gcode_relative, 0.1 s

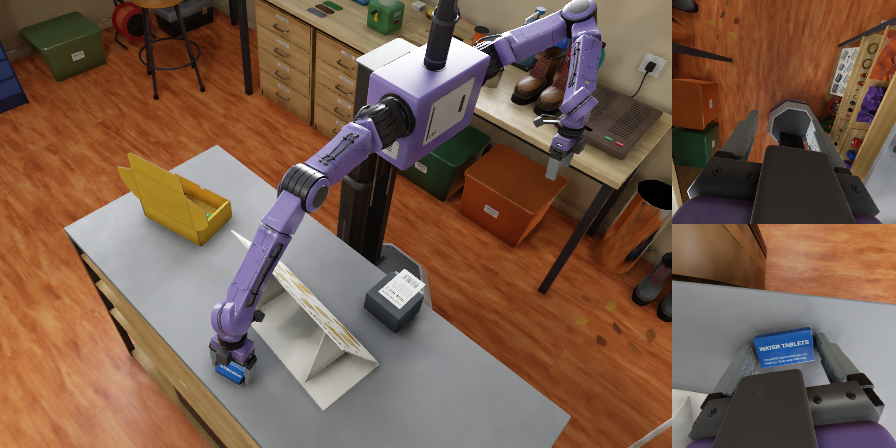R 167 -826 835, 4 -13 -99, -95 -30 0, 88. L 428 178 1086, 14 0 -99, 0 -100 0, 71. Base. Camera 716 -1104 2065, -44 50 -75, 71 71 6

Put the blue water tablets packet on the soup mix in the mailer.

T1 G91 G1 X0.1 Y0.0 Z-0.4 A0.0 B0.0 C0.2 S85.9
